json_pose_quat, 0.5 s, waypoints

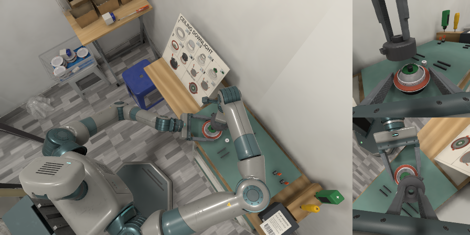R 657 -160 161, 1 -1 -100, 91 41 0, 35. L 621 -147 54, 63 -70 -32, -74 -67 0, 104. Base. Camera 312 -281 1141, 20 27 -94, 69 -72 -6
{"right": {"position": [0.657, -0.160, 0.161], "rotation": [0.004, 0.545, 0.839, -0.001], "gripper": 0.035}, "left": {"position": [0.621, -0.147, 0.054], "rotation": [0.235, 0.743, -0.331, 0.532], "gripper": 0.104}, "base": [0.000, 0.000, 0.000]}

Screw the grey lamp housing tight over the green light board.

{"right": {"position": [0.625, -0.150, 0.143], "rotation": [-0.001, 0.591, 0.807, 0.001], "gripper": 0.029}, "left": {"position": [0.621, -0.147, 0.055], "rotation": [0.234, 0.743, -0.330, 0.532], "gripper": 0.101}}
